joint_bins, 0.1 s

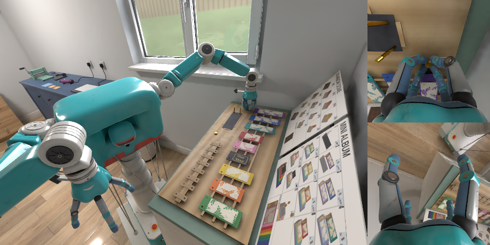R joints 87 45 -46 98 -85 116 162, 456 -163 208, -1 -1 -100, 0 100 -1, 126, tips 0 -73 123, 72 0 123, 0 72 123, -72 0 123. L joints 36 115 -73 79 126 -60 -58, 255 735 28, -1 0 -100, -91 42 1, 11, tips 0 13 123, 12 0 123, 0 -12 123, -12 0 123. Torso joints 325. Base. Camera 814 -109 611, -70 44 -56, 60 79 -13

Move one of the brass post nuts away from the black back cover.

128 128 128 128 128 128 128 255 128 128 128 128 128 128 128 128 128 128 128 128 128 128 128 129 128 129 129 0 128 128 128 128 128 128 128 128 128 128 128 128 128 128 128 128
